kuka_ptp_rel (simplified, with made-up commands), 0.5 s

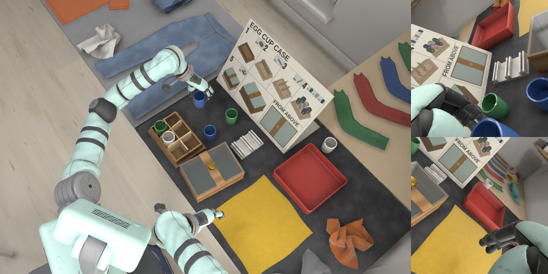R joints 149 44 -96 129 -118 89 -90, 405 9 198, 0 0 -100, 100 0 0, 81, tips 13 -10 103, 18 89 104, 3 90 105. L joints 55 71 -5 78 119 -101 1, 607 426 145, 1 1 -100, -77 63 0, 39, tips 13 -10 104, 18 -62 105, 3 -62 105. Torso joints 120. Base. Camera 312 -190 1228, 20 39 -90, 89 -46 0

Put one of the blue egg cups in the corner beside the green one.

R: PTP_REL {A1 0.13, A2 0.11, A3 0.06, A4 -0.04, A5 0.13, A6 0.05, A7 -0.17}
L: PTP_REL {A1 -24.17, A2 7.61, A3 17.21, A4 17.28, A5 5.90, A6 4.38, A7 3.06}
L: GRIP(24.0)
